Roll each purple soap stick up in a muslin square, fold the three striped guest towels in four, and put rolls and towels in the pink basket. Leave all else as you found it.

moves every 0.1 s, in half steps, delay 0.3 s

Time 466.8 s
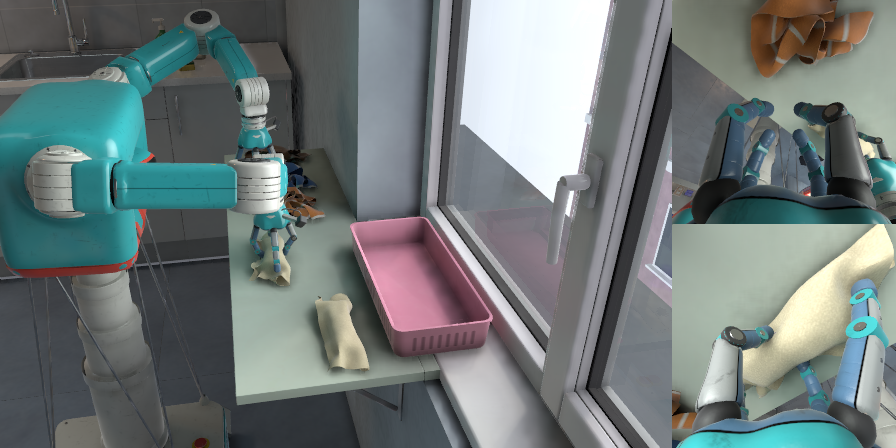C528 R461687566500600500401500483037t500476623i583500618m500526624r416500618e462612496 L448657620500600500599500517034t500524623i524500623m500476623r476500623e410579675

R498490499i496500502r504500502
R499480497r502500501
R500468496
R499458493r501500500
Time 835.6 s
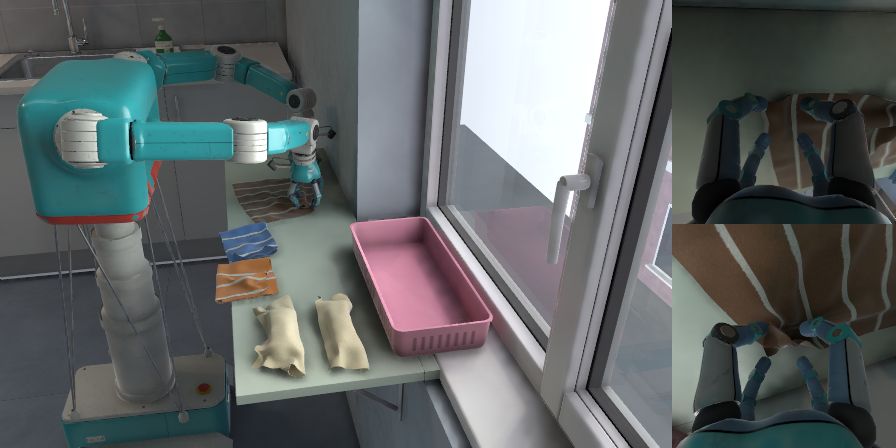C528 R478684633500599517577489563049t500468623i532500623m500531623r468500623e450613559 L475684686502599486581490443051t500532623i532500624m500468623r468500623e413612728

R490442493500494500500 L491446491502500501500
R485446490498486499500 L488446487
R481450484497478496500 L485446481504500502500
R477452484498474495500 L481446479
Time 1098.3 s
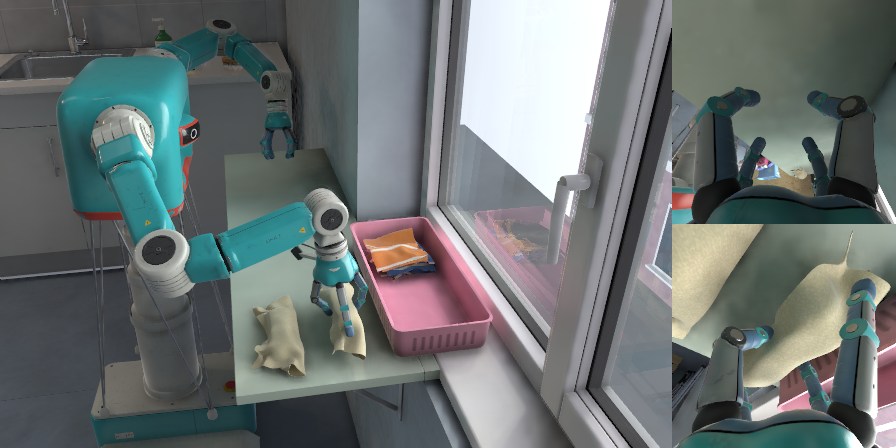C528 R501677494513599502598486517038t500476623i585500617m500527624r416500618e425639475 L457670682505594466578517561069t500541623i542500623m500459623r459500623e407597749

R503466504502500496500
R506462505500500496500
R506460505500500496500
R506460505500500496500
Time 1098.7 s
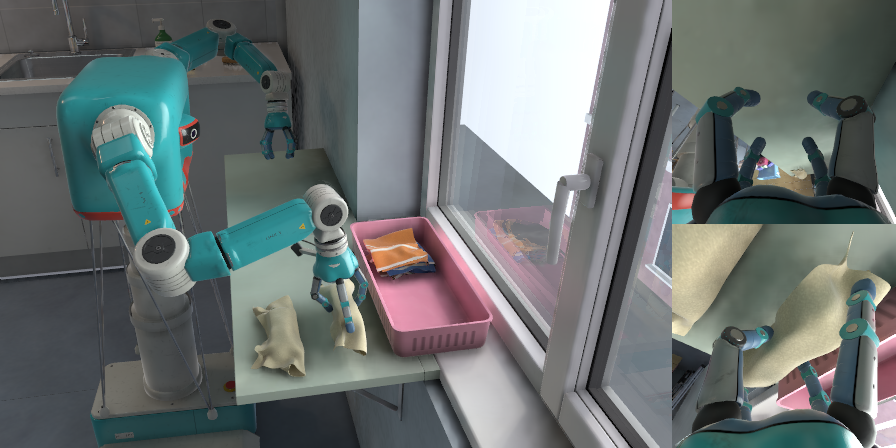C528 R502673494515599503597485517038t500476623i585500617m500527624r416500618e426637475 L457670682505594466578517561069t500541623i542500623m500459623r459500623e407597749

R508460506500500496500
R513464506503500495500
R518468509503500495500
R521472511501500494500
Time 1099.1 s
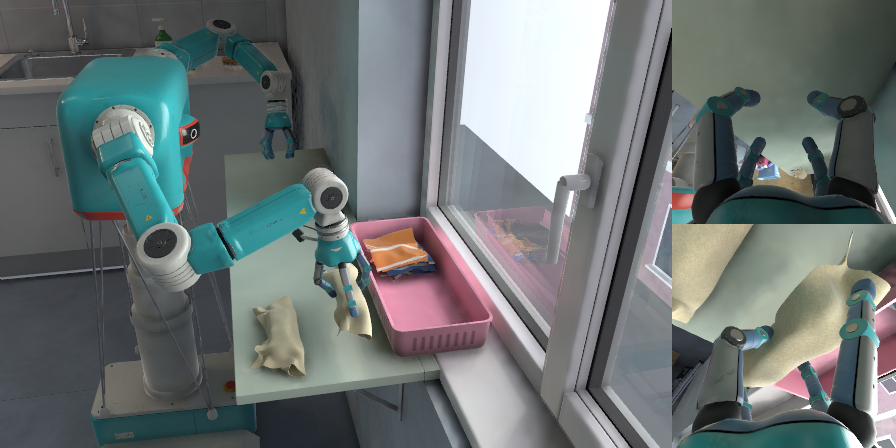C528 R504665496518598503597482517038t500476623i585500617m500527624r416500618e428634474 L457670682505594466578517561069t500541623i542500623m500459623r459500623e407597749

R530478512502500492500
R535482515502500492500
R539486515500500491500
R545488518501500489500
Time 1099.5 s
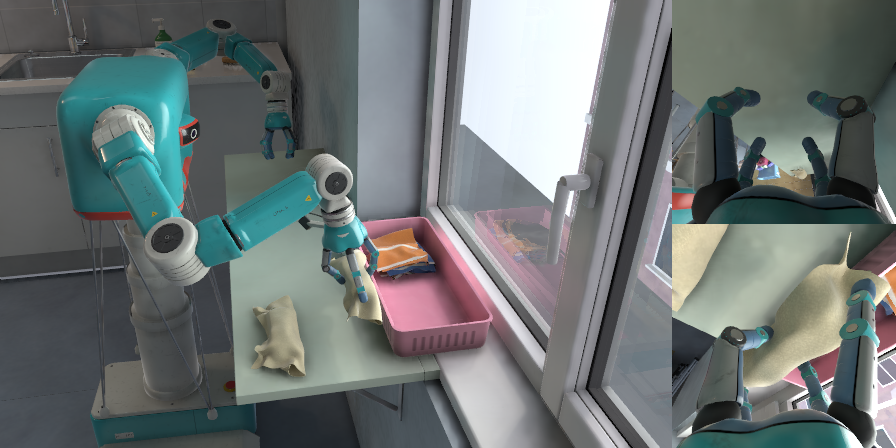C528 R509659498523597504596476516038t500476623i585500617m500527624r416500618e432633476 L457670682505594466578517561069t500541623i542500623m500459623r459500623e407597749

R547488519503500490500
R545490518503500490500
R545492518501500489500
R543494517501500489500
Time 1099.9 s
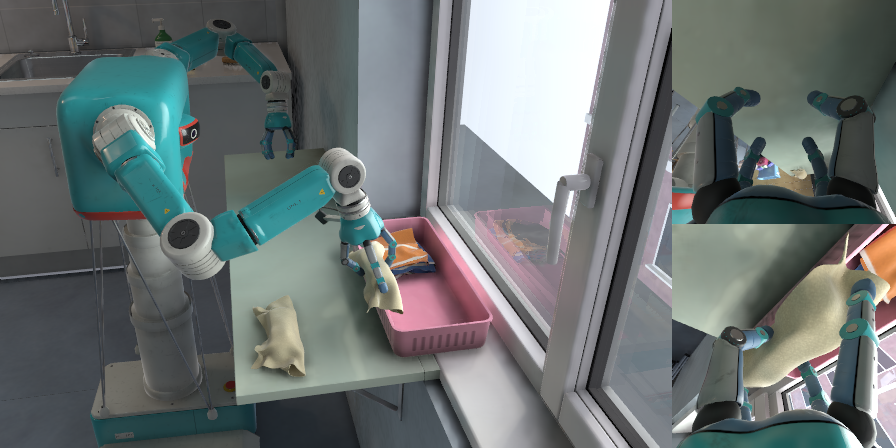C528 R519657502529595505594470516038t500476623i585500617m500527624r416500618e439633481 L457670682505594466578517561069t500541623i542500623m500459623r459500623e407597749

R541498516502500492500
R539502515501500494500
R538506512501502494500
R538510512501500494500
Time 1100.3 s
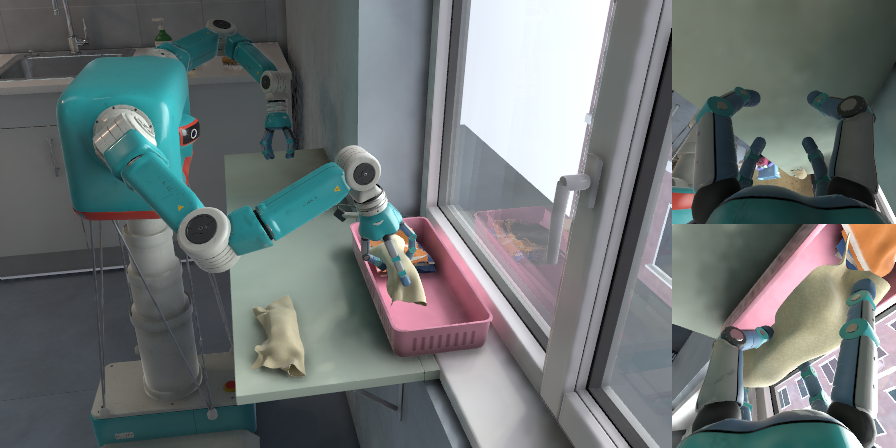C528 R529657506536593506592464516038t500476623i585500617m500527624r416500618e445633486 L457670682505594466578517561069t500541623i542500623m500459623r459500623e407597749

R536512509500500496500
R535514511500500496500
R535516511500500496500
R536516509500500496500
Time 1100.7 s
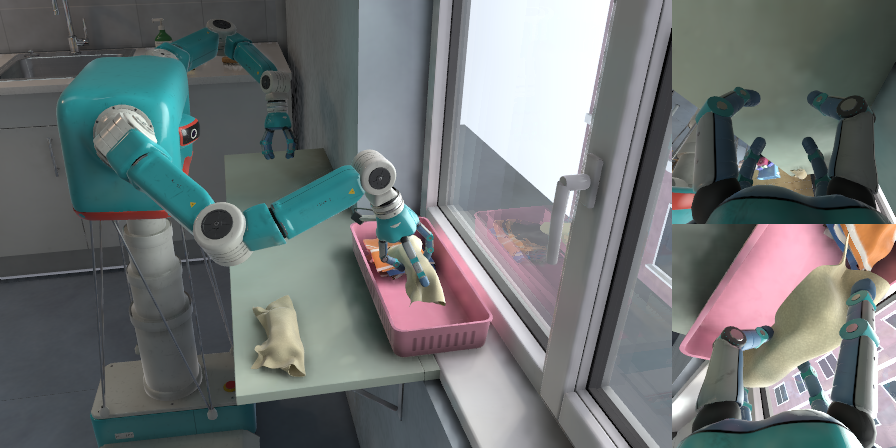C528 R538660508539592507591460515038t500476623i585500617m500527624r416500618e450633491 L457670682505594466578517561069t500541623i542500623m500459623r459500623e407597749

R536514509500500496500
R533514510502500496500
R525510508502500496500
R516506504
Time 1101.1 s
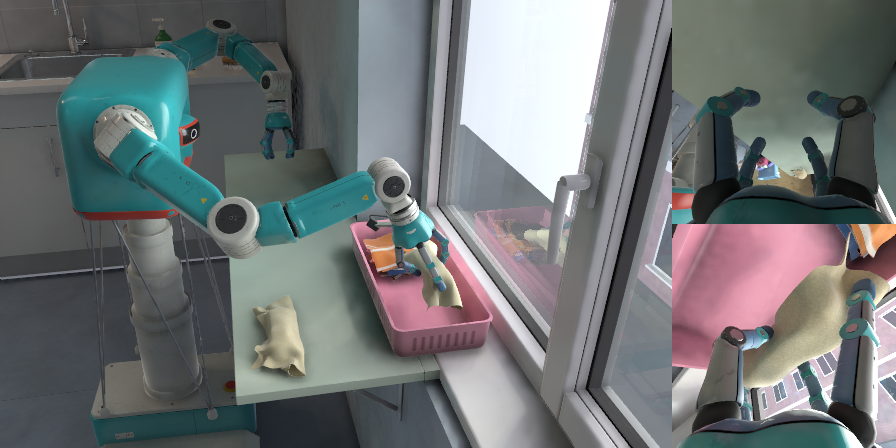C528 R547665510542591507589458515038t500476623i585500617m500527624r416500618e455633498 L457670682505594466578517561069t500541623i542500623m500459623r459500623e407597749

R508502502
hold
hold
hold
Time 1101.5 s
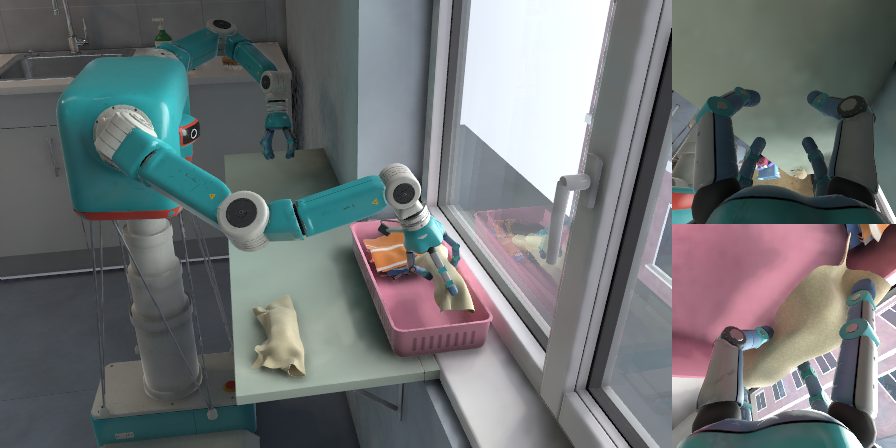C528 R551667512543590508589457515038t500476623i585500617m500527624r416500618e457632501 L457670682505594466578517561069t500541623i542500623m500459623r459500623e407597749

hold
hold
hold
hold
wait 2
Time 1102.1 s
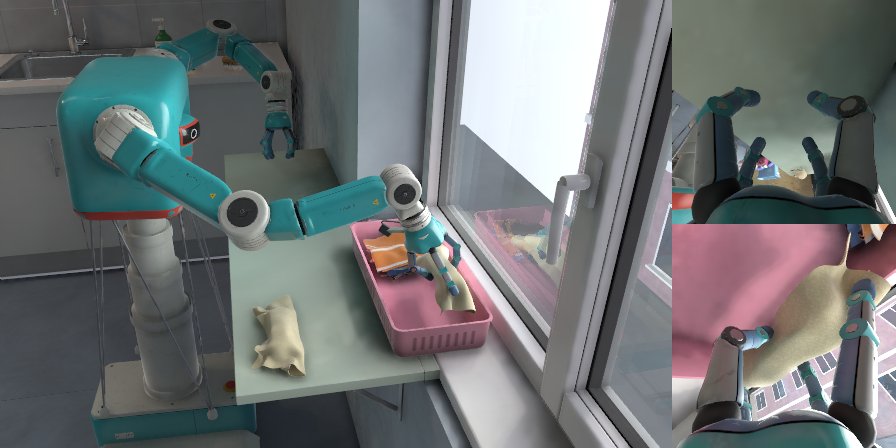C528 R551667512543590507589456515038t500476623i585500617m500527624r416500618e458632501 L457670682505594466578517561069t500541623i542500623m500459623r459500623e407597749

hold
hold
hold
hold
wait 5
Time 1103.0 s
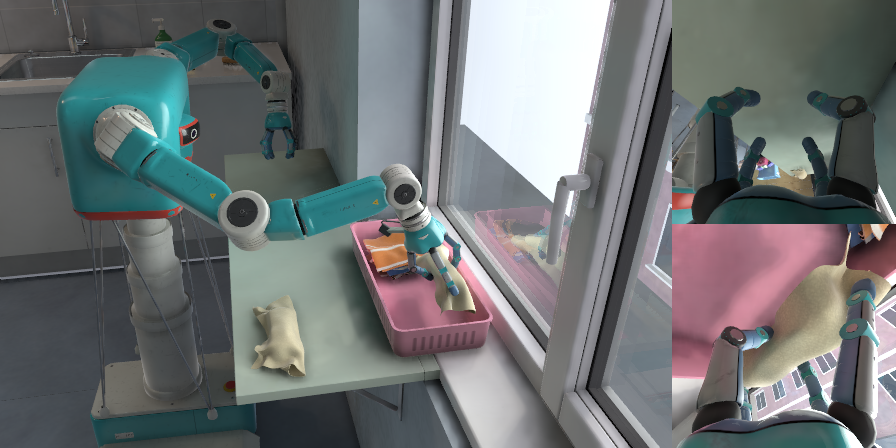C528 R551667512543590507589456515038t500476623i585500617m500527624r416500618e457632501 L457670682505594466578517561069t500541623i542500623m500459623r459500623e407597749

hold
R499500502
R501508503
R501514503
R501518503
R503520504
R503520504
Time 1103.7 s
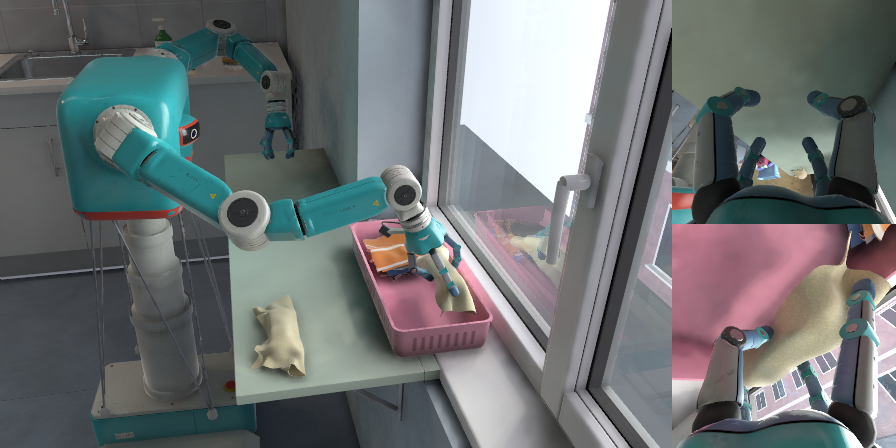C528 R552669512543590507589456515038t500476623i585500617m500527624r416500618e458633502 L457670682505594466578517561069t500541623i542500623m500459623r459500623e407597749

R504520502
R504520502
R501516503
R499514502
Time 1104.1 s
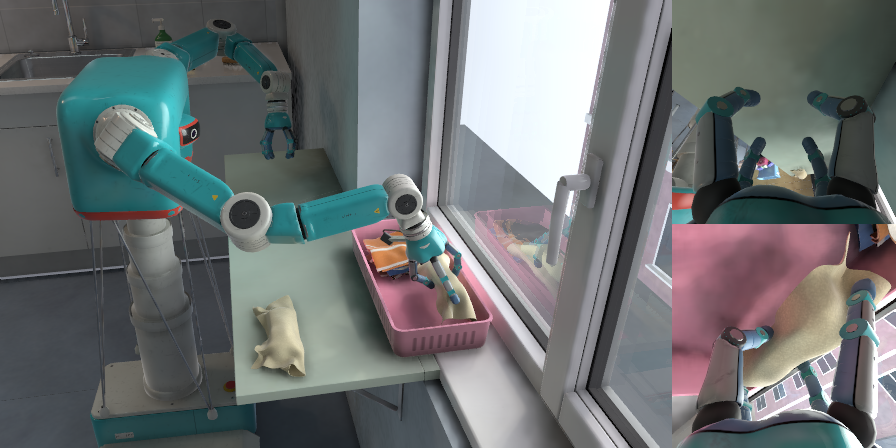C528 R553674513543590507589457515038t500476623i585500617m500527624r416500618e458634504 L458670682505594466578517561069t500541623i542500623m500459623r459500623e407597749

R500514500
R500512500
R498510499
R496510500
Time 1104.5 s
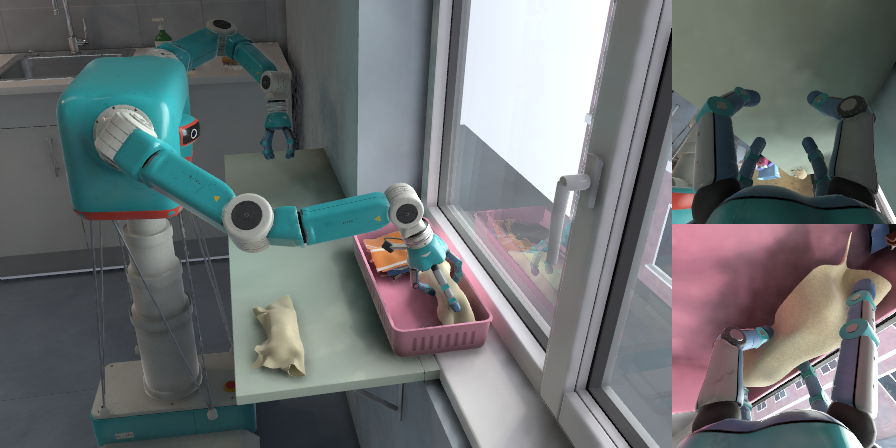C528 R553679513543590507589456515038t500476623i585500617m500527624r416500618e458636505 L457670682505594466578517561069t500541623i542500623m500459623r459500623e407597749

R496508500499500502500
R496506500
R496504500
R494504499
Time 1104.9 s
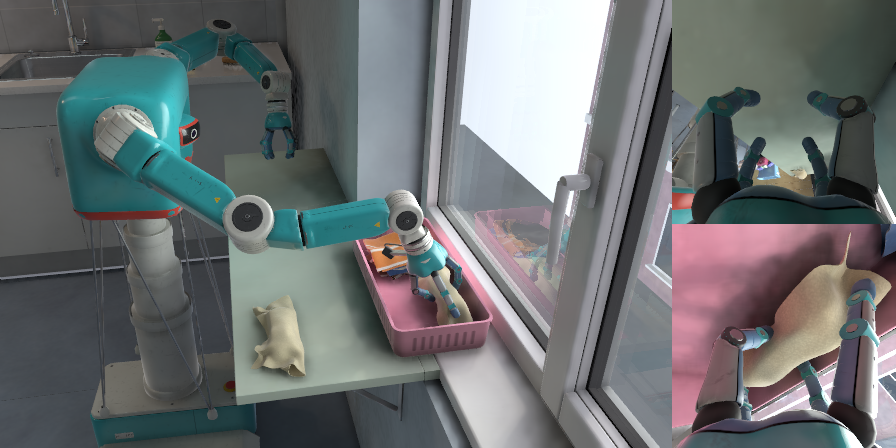C528 R553682513543590507589457515038t500476623i585500617m500527624r416500618e458637506 L457670682505594466578517561069t500541623i542500623m500459623r459500623e407597749

R494504499
R494504499
R495502497
R495502497
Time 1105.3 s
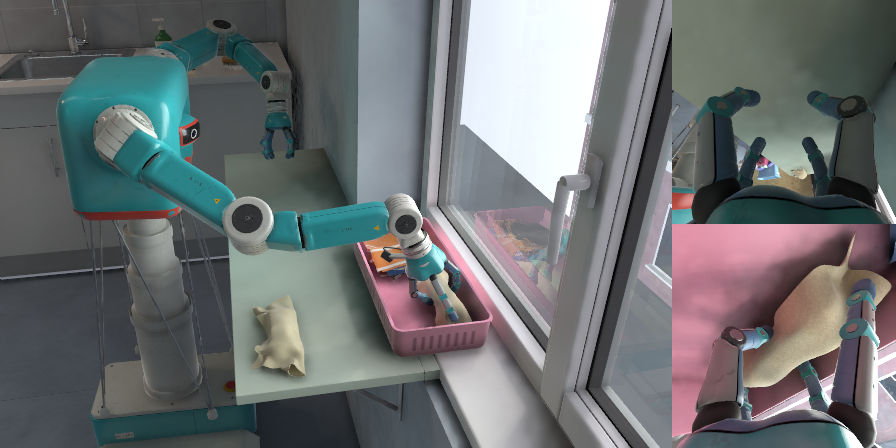C528 R552684513542590507589457515038t500476623i585500617m500527624r416500618e457638506 L457670682505594466578517561069t500541623i542500623m500459623r459500623e407597749

hold
hold
R498500499
hold
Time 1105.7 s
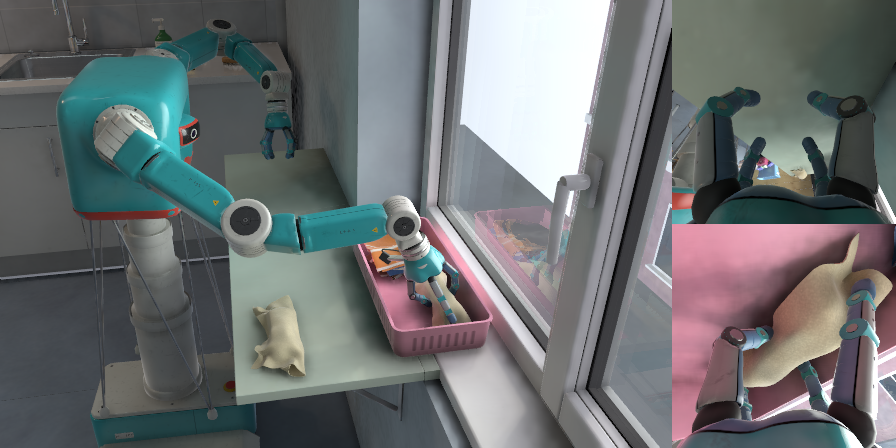C528 R552685513542590507589457515038t500476623i585500617m500527624r416500618e457638505 L457670682505594466578517561069t500541623i542500623m500459623r459500623e407597749

hold
hold
hold
hold
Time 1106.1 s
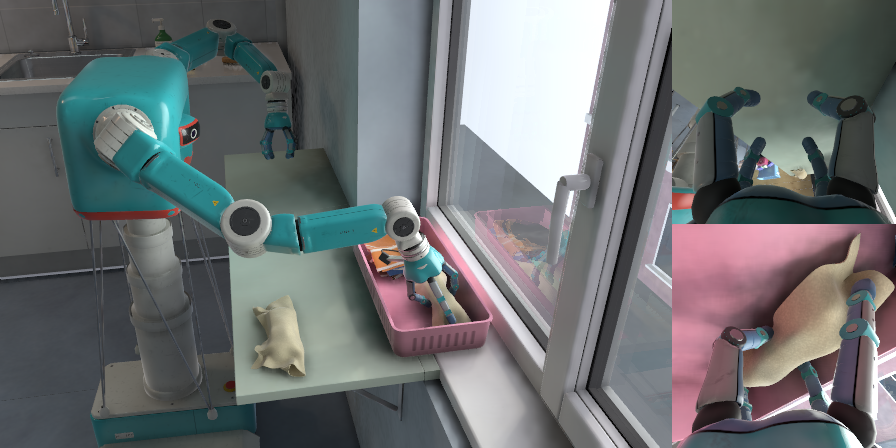C528 R552685513542590507589457515038t500476623i585500617m500528624r416500618e457638505 L457670682505594466578517561069t500541623i542500623m500459623r459500623e407597749

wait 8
Rt500519491
hold
hold
Rt500518492m500473487r499500499
Rt500509496i504500497m500483493r496500497
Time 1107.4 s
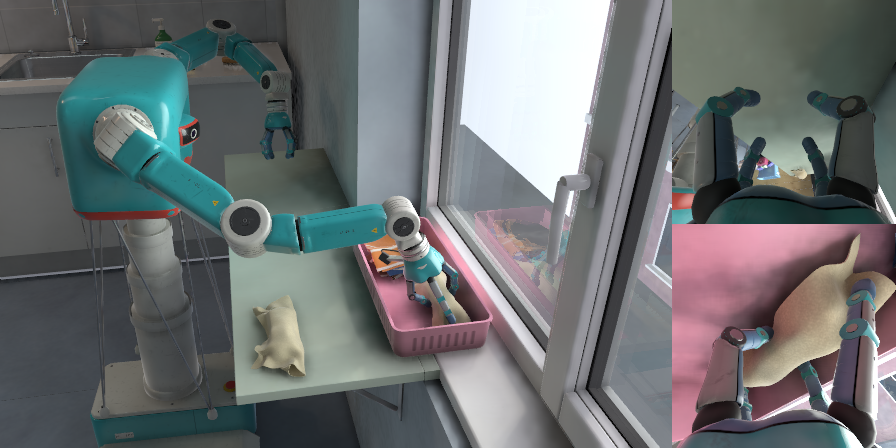C528 R551685513542590507589457515038t500476623i585500617m500528624r416500618e457638505 L457670682505594466578517561069t500541623i542500623m500459623r459500623e407597749

Rt500497499i505500496m500498498r490500493
Rt500491500i510500492m500505499
Rt500491500i509500492m500507500
Ri507500494m500507500
R499496502500500500500t500497500m500504500
Rm500501500r497500497
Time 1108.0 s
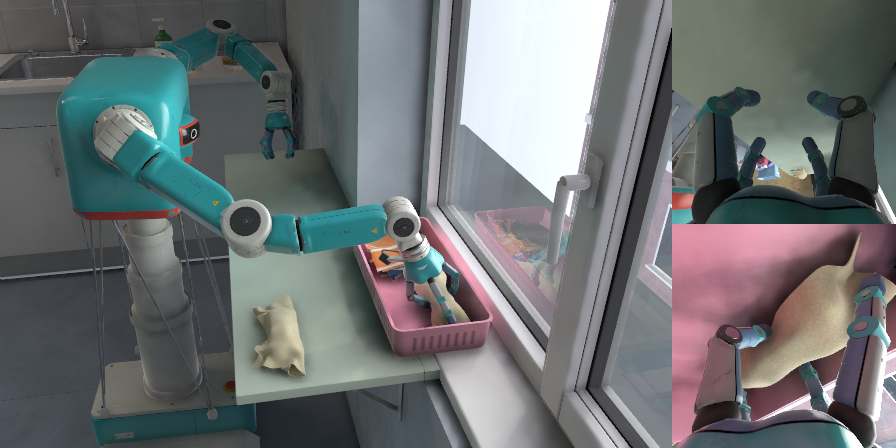C528 R552685513542591507589457515048t500469623i593500612m500531623r410500614e457638505 L457670682505594466578517561069t500541623i542500623m500459623r459500623e407597749

R498494499m500499500r497500497
Rt500502499m500496499r495500496
Rt500507499i497500502m500490498r497500497
Rt500511497i495500504m500485496r500500499
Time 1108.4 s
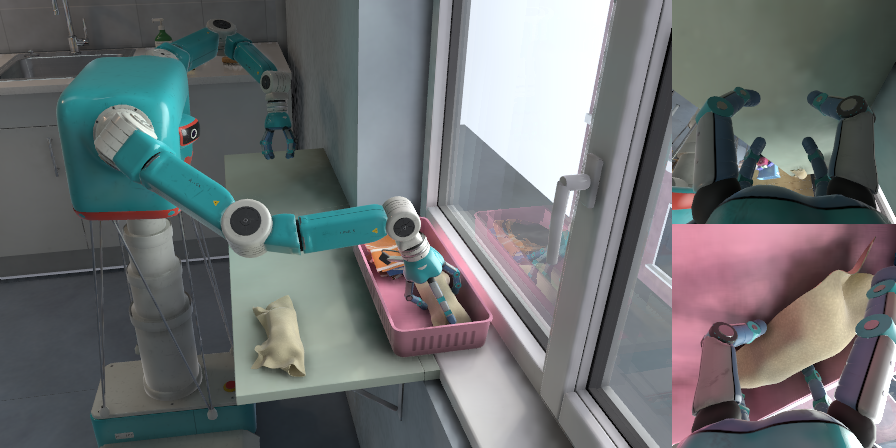C528 R552685513542591507589458515055t500466623i596500608m500535623r409500613e457638505 L457670682505594466578517561069t500541623i542500623m500459623r459500623e407597749

R498494499t500509498i495500504r504500503
Rt500505499i495500504m500492498r505500504
Rt500502500i495500504m500496500
Rt500502500i495500504m500498500r499500500
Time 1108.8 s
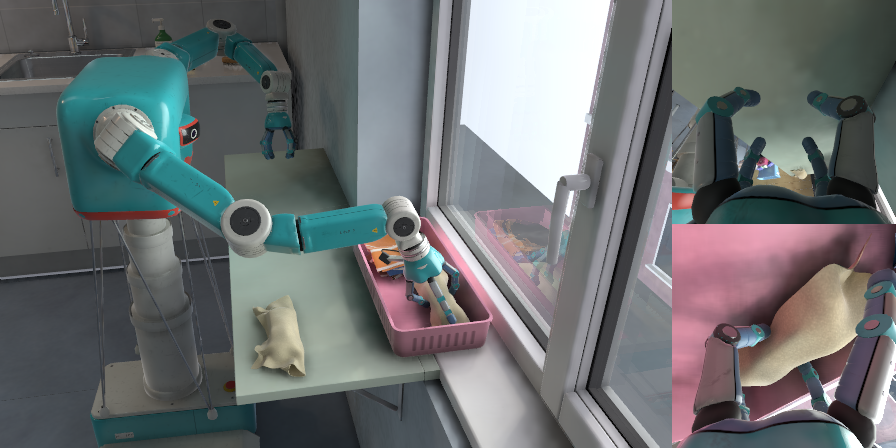C528 R551685513542591507589458515040t500473622i592500611m500527621r411500614e457638505 L457670682505594466578517561069t500541623i542500623m500459623r459500623e407597749

Rt500501500i495500503m500499500r498500498
Ri497500502m500499500r496500497
Ri501500500m500500501r495500496
R497492501t500500501i503500498
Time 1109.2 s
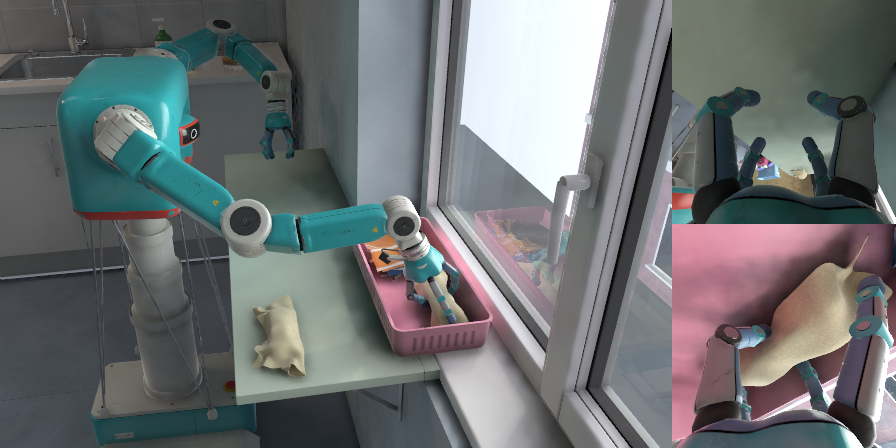C528 R551684513542591507589458515041t500473622i587500616m500527622r413500616e457638505 L457670682505594466578517561069t500541623i542500623m500459623r459500623e407597749

R496484500t500497500i505500497m500502500r494500495
R494478499t500493501i505500496m500506500r494500495
R492476498t500492500i508500493m500507500
R492476498i506500495m500506500
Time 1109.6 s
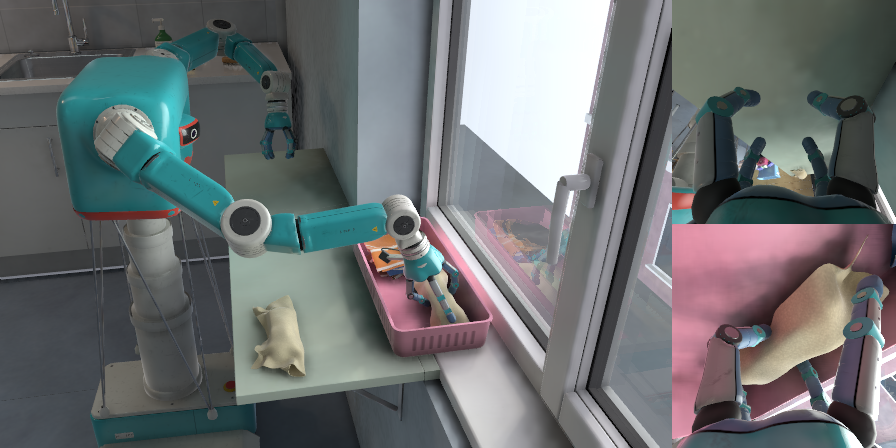C528 R551683513542591507589458515043t500472623i588500615m500528623r411500615e457638505 L457670682505594466578517561069t500541623i542500623m500459623r459500623e407597749

R492476498i505500495
R494474499i503500497m500502500
R492474498i503500497r497500497
R490472497
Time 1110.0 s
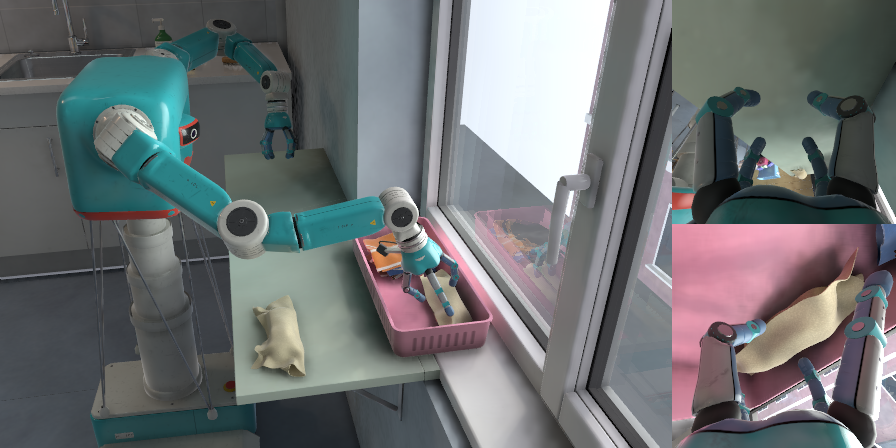C528 R550679512542591507589457515057t500465623i594500611m500535623r408500613e456637502 L457670682505594466578517561069t500541623i542500623m500459623r459500623e407597749

R487470496501500503500
R482464496500500504500
R479460496
R479460494498500504500
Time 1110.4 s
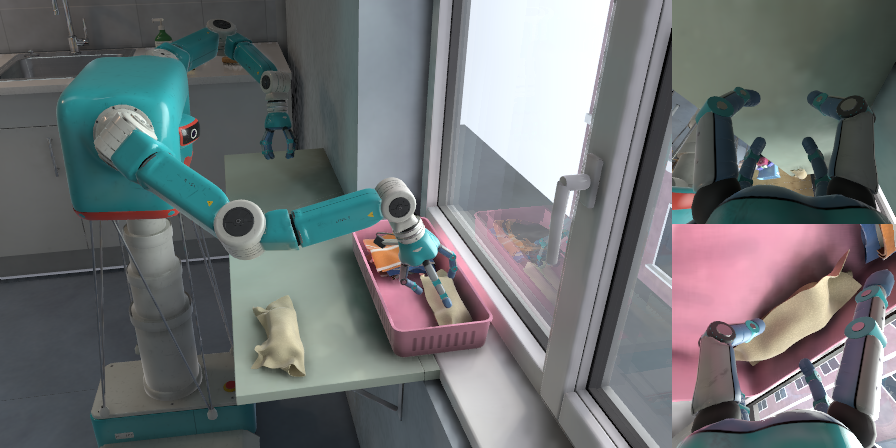C528 R548673512541591507590458515058t500464623i593500611m500535623r409500613e455636500 L457670682505594466578517561069t500541623i542500623m500459623r459500623e407597749

R479460494
R479458494500500504500
R478460496
R482466496499500502500
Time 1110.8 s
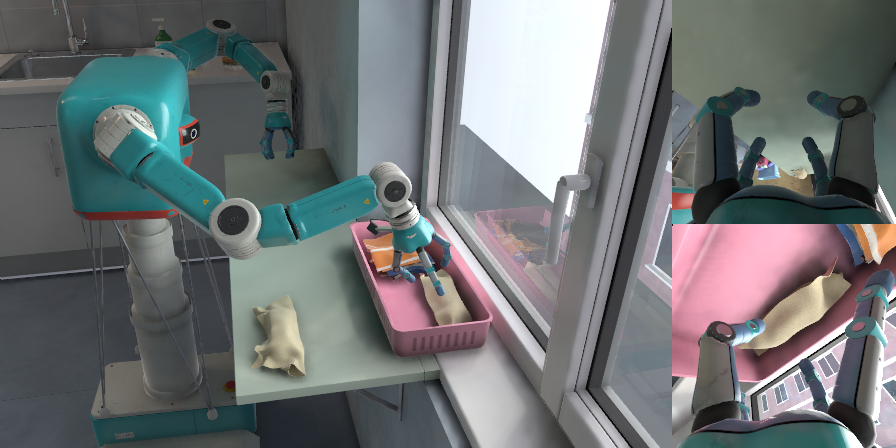C528 R544665511539592506591460515058t500464623i593500611m500535623r409500613e454634496 L457670682505594466578517560069t500541623i542500623m500459623r459500623e407597749

R488480496
hold
hold
R485498495501500503500t500497500m500503500
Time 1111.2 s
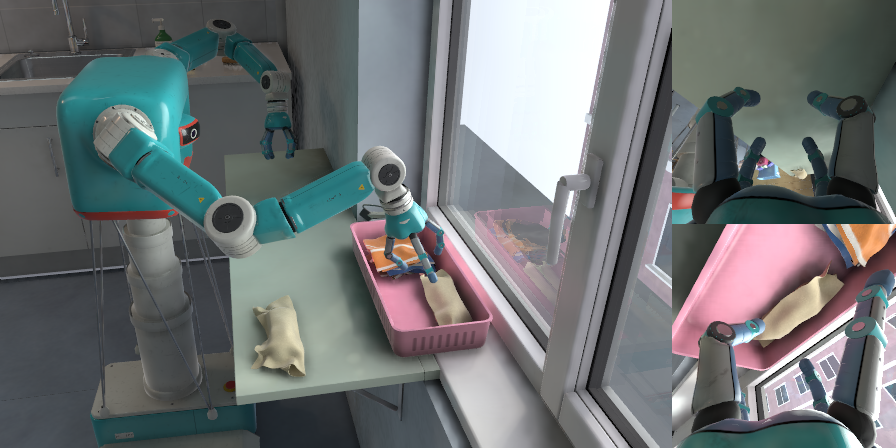C528 R540658510537593506591462515058t500464623i593500611m500535623r409500613e453631494 L457670682505594466578517561069t500541623i542500623m500459623r459500623e407597749

R469498491499500506500t500496500m500504500
R453500486498500508500
R444500483498500508500
R440500481499500511500
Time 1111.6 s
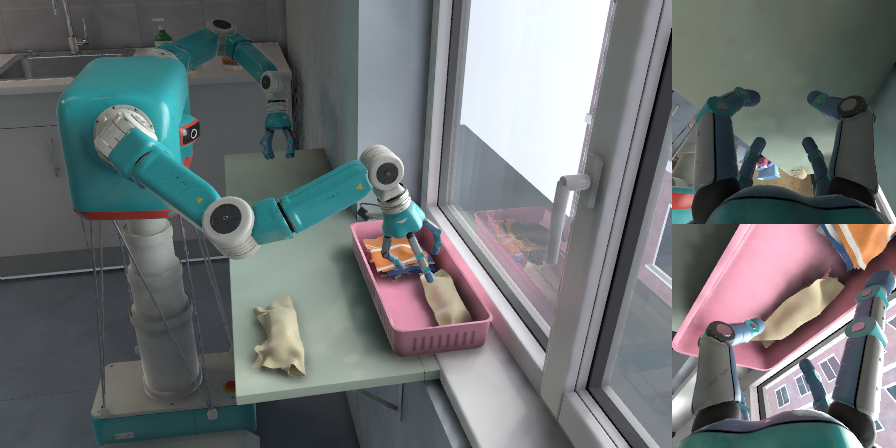C528 R537658509535593506592464515061t500462623i593500611m500537623r409500613e451632492 L457670682505594466578517560069t500541623i542500623m500459623r459500623e407597749

R440498481499500511500
R440498481499500511500
R440500481499500511500
R440500481497500510500e462496468
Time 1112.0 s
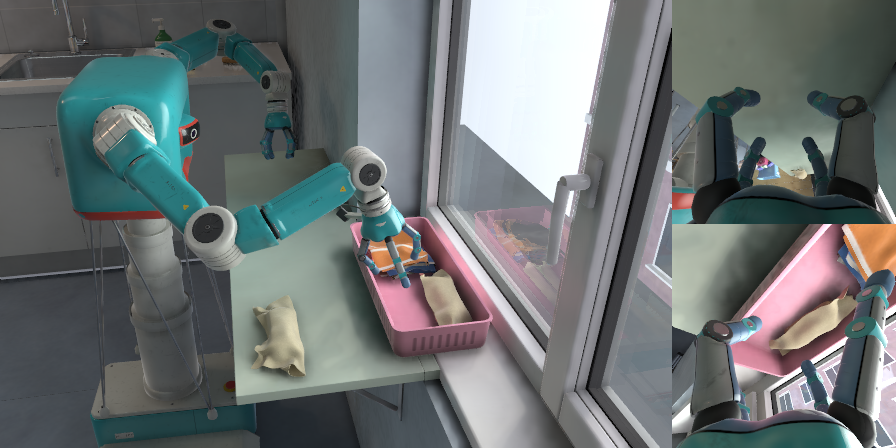C528 R524659505529596505594471516065t500460623i593500611m500539623r409500613e444633485 L457670682505594466578517560069t500541623i542500623m500459623r459500623e407597749

R440502481497500510500e459482462
R440504481499500511500e456478462
R439506483499500511500e456482467
R441510484500500509500e454474466
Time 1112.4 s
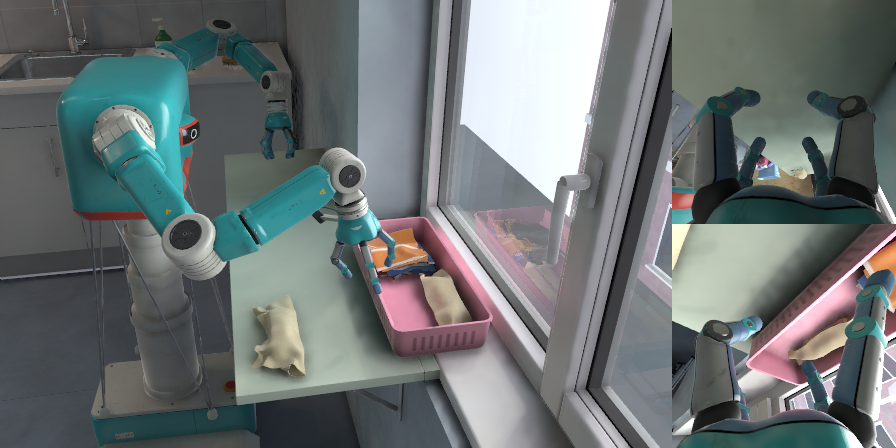C528 R512659501522597503596477516065t500460623i593500611m500539623r409500613e437633480 L457670682505594466578517560069t500541623i542500623m500459623r459500623e407597749

R443514485498500508500e452474467
R442516487498500508500
R443518489501500507500
R444520488501500507500
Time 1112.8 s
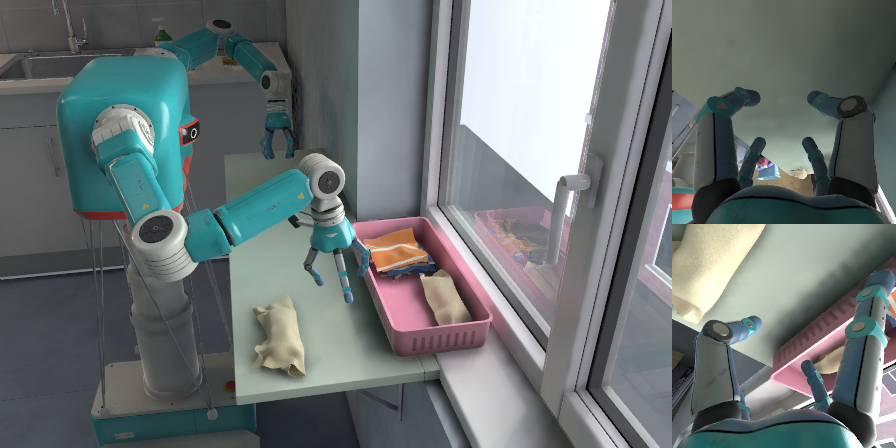C528 R498662497515599502598485516065t500460623i593500611m500539623r409500613e425627470 L457670682505594466578517560069t500541623i542500623m500459623r459500623e407596749

R442520487498500508500
R442520487498500508500
R444518488499500506500
R455514491500500504500
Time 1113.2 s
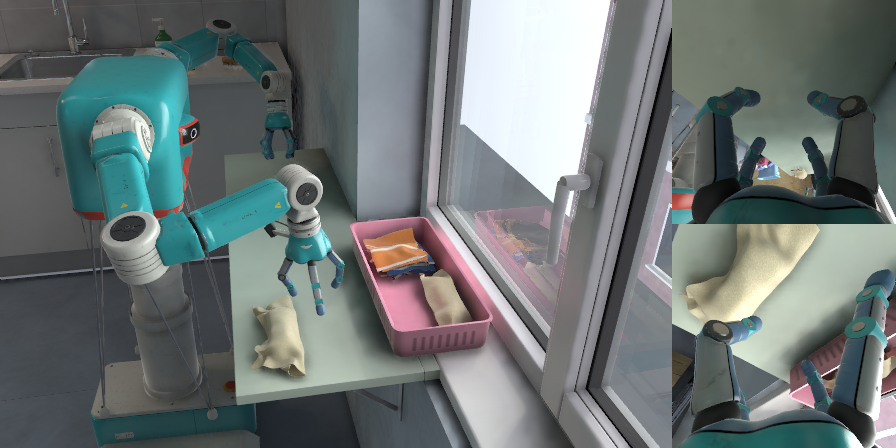C528 R485667494509600501598491516065t500460623i593500611m500539623r409500613e414626466 L457670682505594466578517560069t500541623i542500623m500459623r459500623e407596749

R470508494500500504500
R484504496
hold
hold
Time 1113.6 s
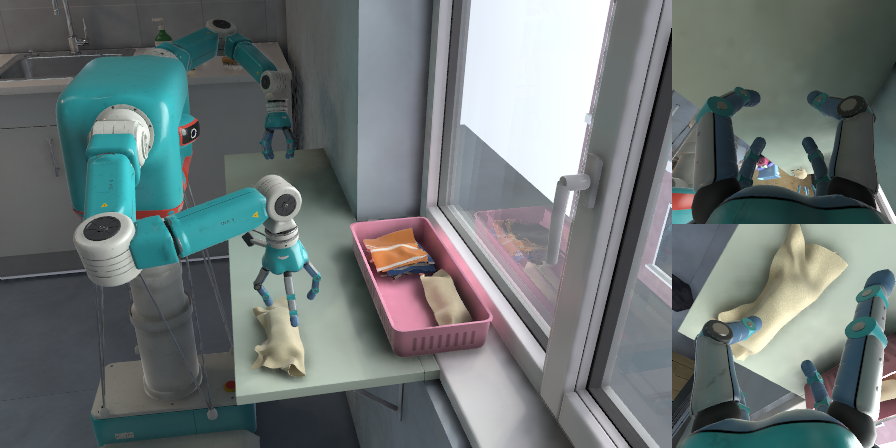C528 R475670492506600501599494516065t500460623i593500611m500539623r409500613e406625463 L457670682505594466578517560069t500541623i542500623m500459623r459500623e407596749

hold
R499506497
R497514496
R496522496
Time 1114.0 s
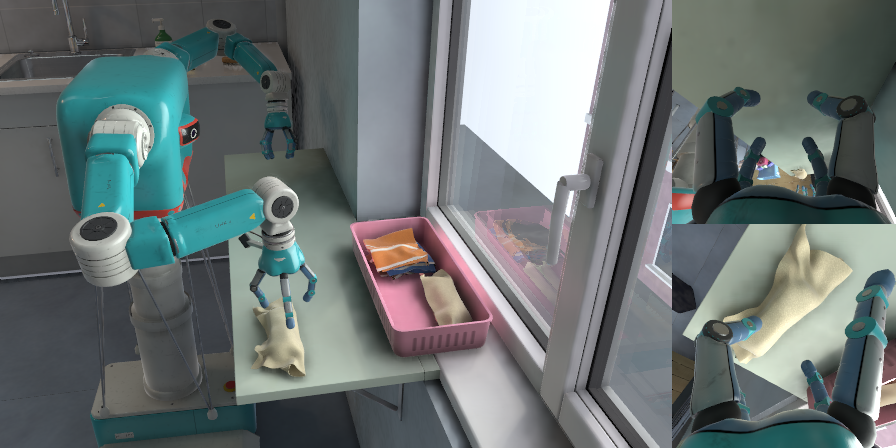C528 R474671492505600501599495516065t500460623i593500611m500539623r409500613e406625463 L457670682505594466578517561069t500541623i542500623m500459623r459500623e407596749

R496528496
R496528494
R496526494
R495524497
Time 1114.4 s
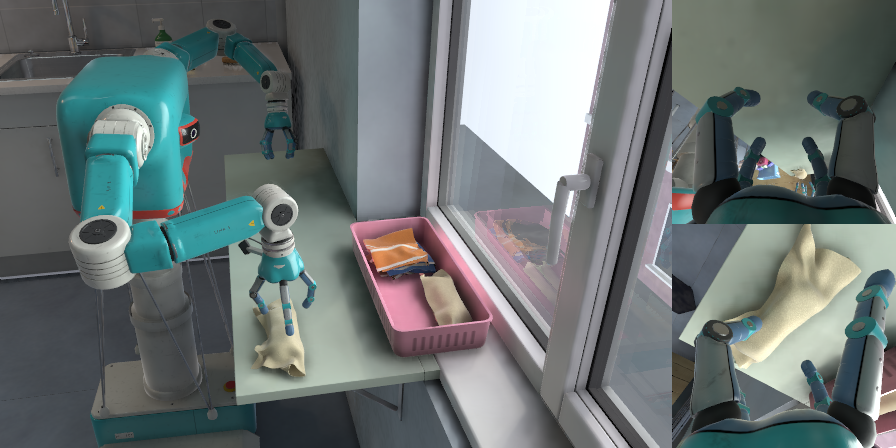C528 R474675492505600501599495516065t500460623i593500611m500539623r409500613e405626464 L457670682505594466578517561069t500541623i542500623m500459623r459500623e407596749

R496520498
R500516500
R500516500
R500516500
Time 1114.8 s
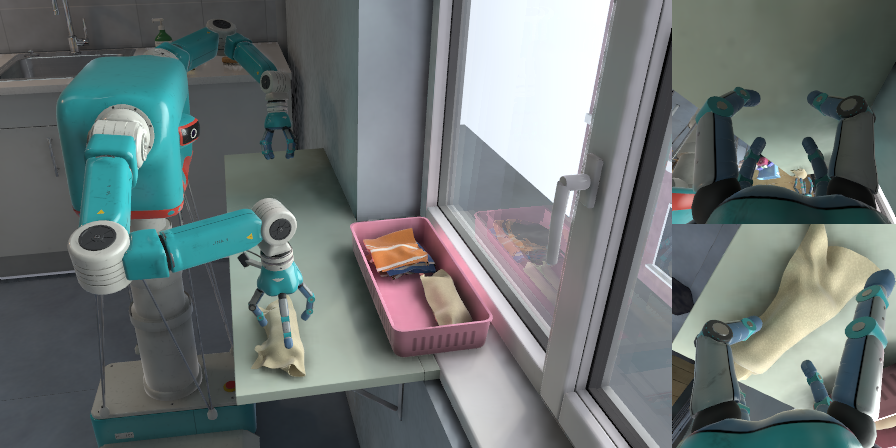C528 R473681491505600501599495516065t500460623i593500611m500539623r409500613e403629464 L457670682505594466578517561069t500541623i542500623m500459623r459500623e407596749

R498514499
R500510500
R500508500
hold
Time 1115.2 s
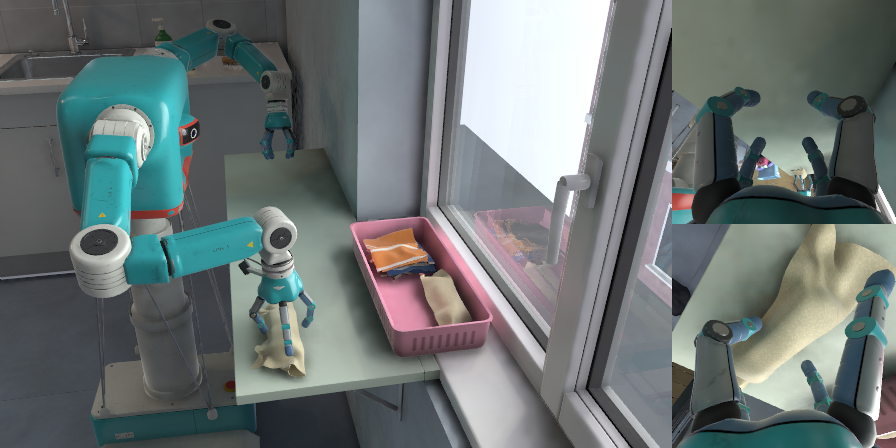C528 R473686490505600501599495516065t500460623i593500611m500539623r409500613e403631465 L457670682505594466578517561069t500541623i542500623m500459623r459500623e407596749

hold
hold
Rt500505500m500495500r495500495
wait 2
R497498501t500505500m500495500
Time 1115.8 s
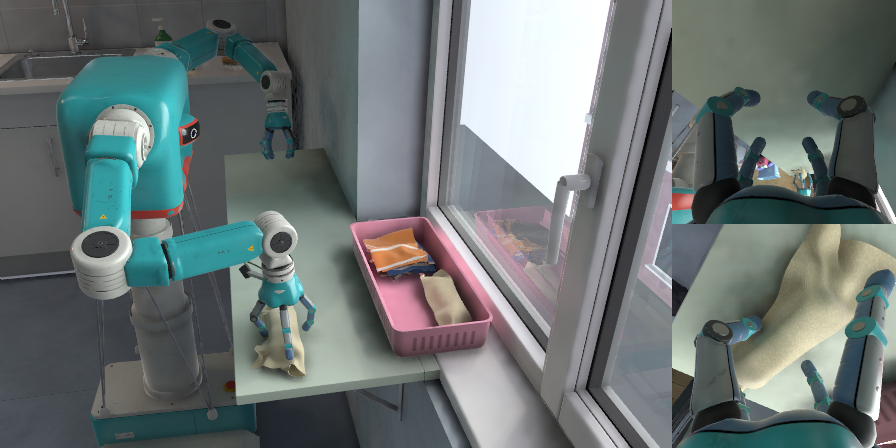C528 R473687491505600501599495516065t500461623i593500611m500539623r409500613e403632465 L457670682505594466578517561069t500541623i542500623m500459623r459500623e407596749

Rt500505500m500495500
Rm500495500
Rt500505500m500495500
Rt500505500m500495500
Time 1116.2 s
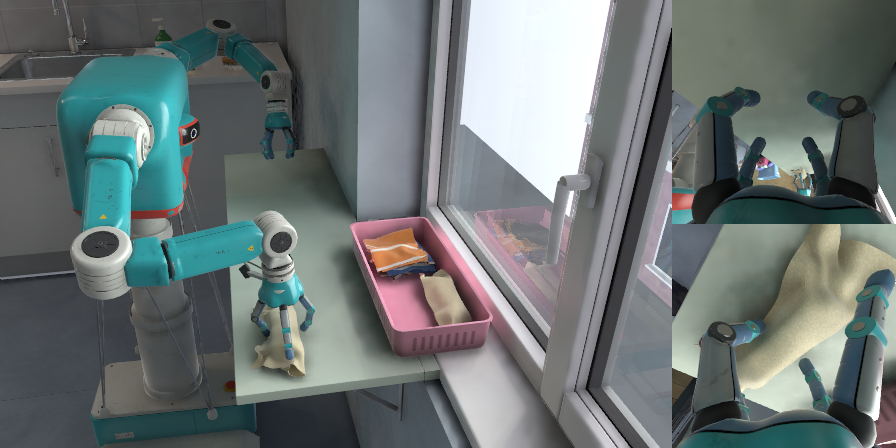C528 R473687491505600501599495516054t500466623i593500611m500534623r408500612e403632465 L457670682505594466578517561069t500541623i542500623m500459623r459500623e407596749

Rt500505500m500495500
Rt500505500m500495500
Rt500505500m500495500
Rt500506500m500495500
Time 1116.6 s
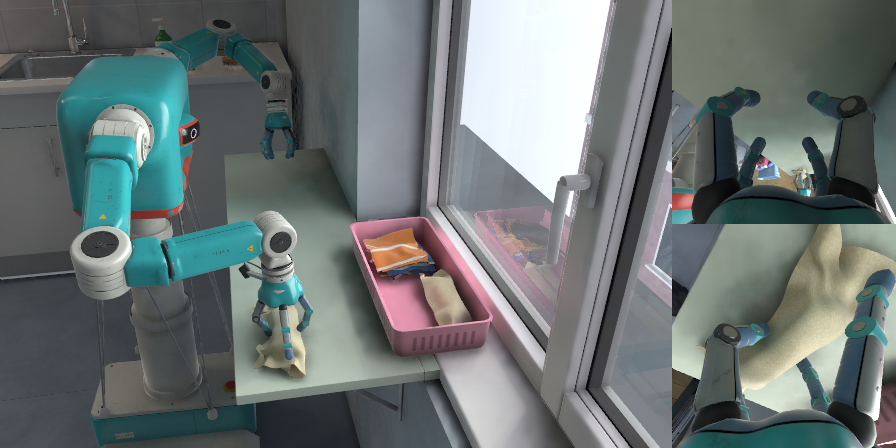C528 R473687491505600501599495516043t500472623i594500611m500528623r408500612e403632465 L457670682505594466578517561069t500541623i542500623m500459623r459500623e407596749

Rt500507499m500494499
Rt500502499m500493499
Rt500507497i502500498m500491497
Rt500514494i500500499m500481492r498500499
Rt500521491i497500502m500473487r501500501
Rt500522490i496500504m500472486r504500503
Ri496500503r506500504
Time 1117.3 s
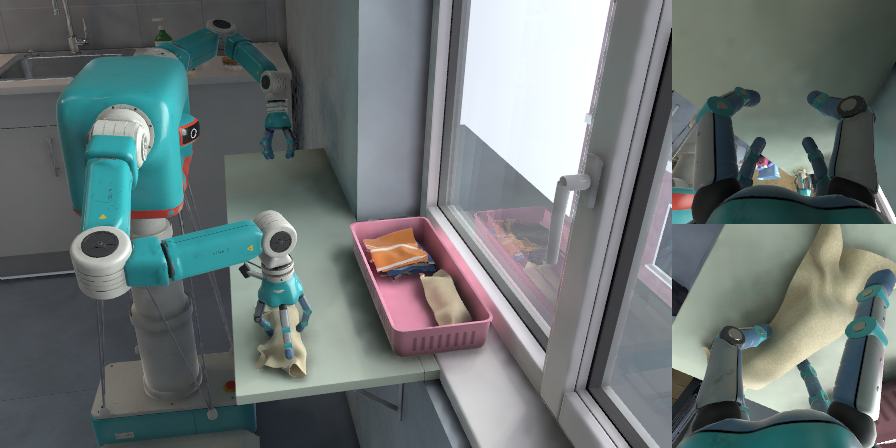C528 R473687491505600501599495516040t500474624i593500611m500527624r408500612e403632465 L457670682505594466578517561069t500541623i542500623m500459623r459500623e407596749

Rt500519491i497500502r506500504
Ri497500502r506500504
Ri496500503r506500504
Ri496500503r506500503
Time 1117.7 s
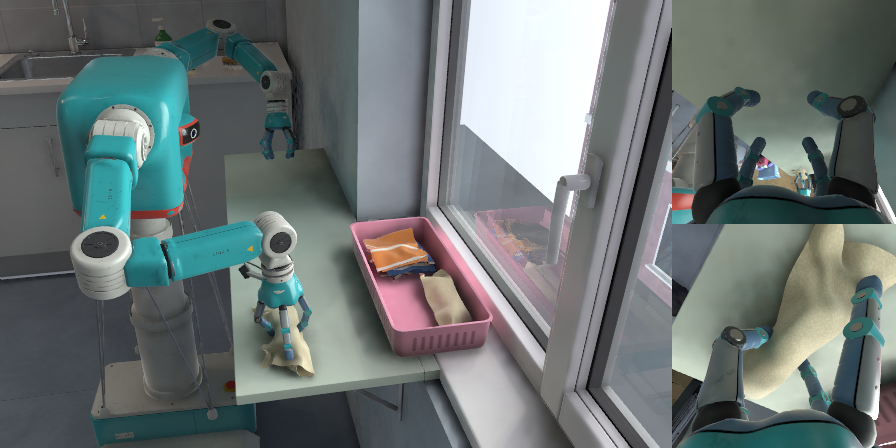C528 R473687491505600501599495516037t500476623i587500616m500526624r413500616e403632465 L457670682505594466578517561069t500541623i542500623m500459623r459500623e407596749

Ri497500502r505500503
Ri499500500r504500502
Ri501500499r505500502
Rr504500502
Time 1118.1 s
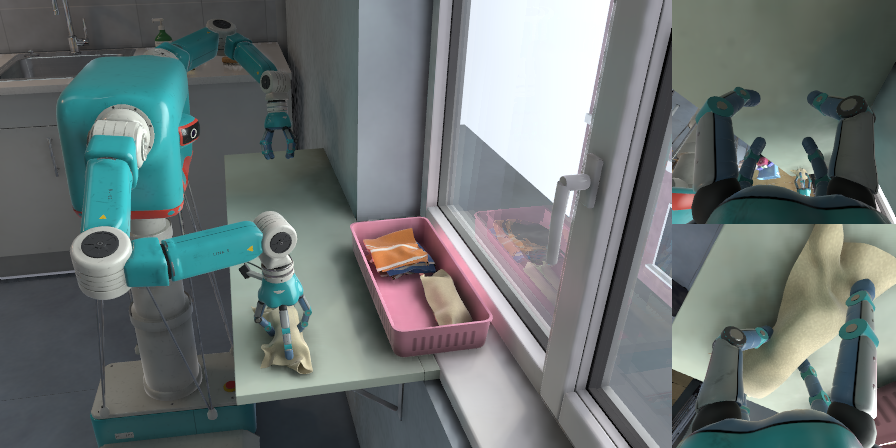C528 R473687491505600501599495516037t500476623i584500618m500526624r419500619e403632465 L457670682505594466578517561069t500541623i542500623m500459623r459500623e407596749

Rr504500502
Rr504500502
hold
hold
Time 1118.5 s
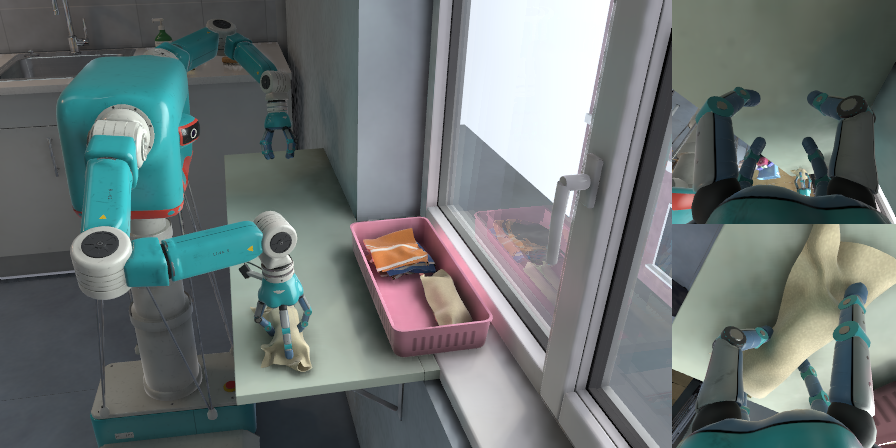C528 R473687491505600501599495516037t500476623i581500620m500526624r421500620e403632465 L457670682505594466578517561069t500541623i542500623m500459623r459500623e407596749

hold
hold
hold
hold
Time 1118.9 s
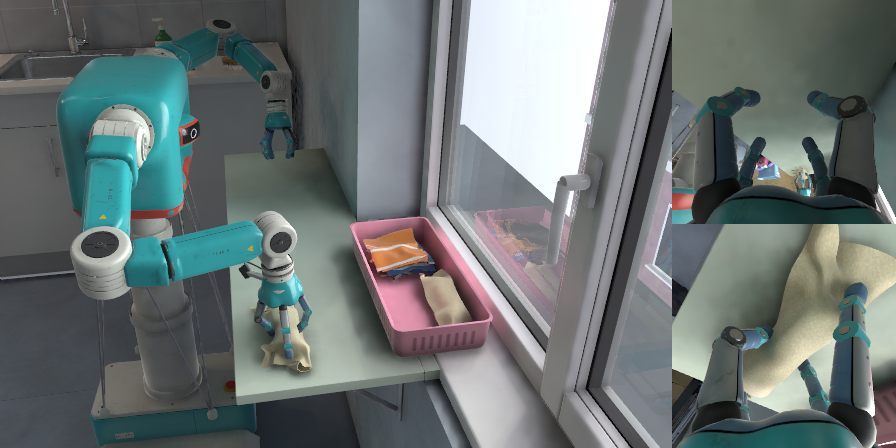C528 R473687491505600501599495516037t500476623i581500620m500526624r422500621e403632465 L457670682505594466578517561069t500541623i542500623m500459623r459500623e407596749

hold
R498492499
R498486499
R500480500
R500476500
R500472500
